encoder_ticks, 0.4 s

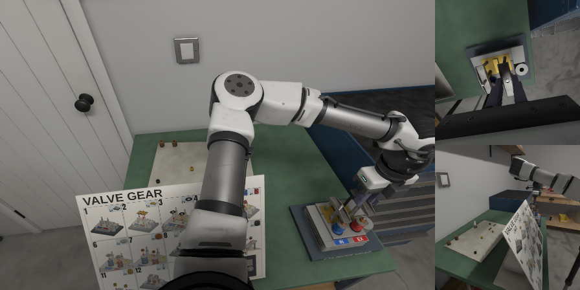R joints 9 107 97 103 -104 -79 -110, 489 -437 166, 1 -1 -100, 0 -100 1, 20. Torso joints 684. Base. Camera 251 -11 658, 71 -10 -70, -13 -99 0
2148,3261,3147,3224,862,1144,797,20,684,0,0,2048

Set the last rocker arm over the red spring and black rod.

2149,3254,3153,3225,870,1149,794,16,684,0,0,2048
